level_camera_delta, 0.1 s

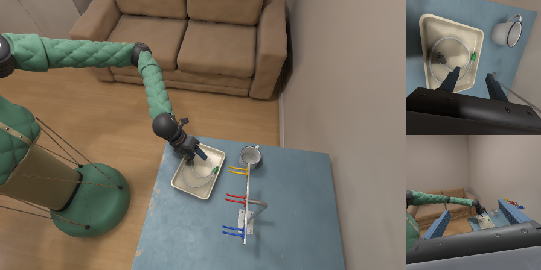R -472 348 -31, 57 7 82, 81 -23 -55, 110. L -28 801 351, 54 82 -20, 73 -57 -37, 60. Camera 925, -1 87 49, 100 1 0

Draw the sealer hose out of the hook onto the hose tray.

done
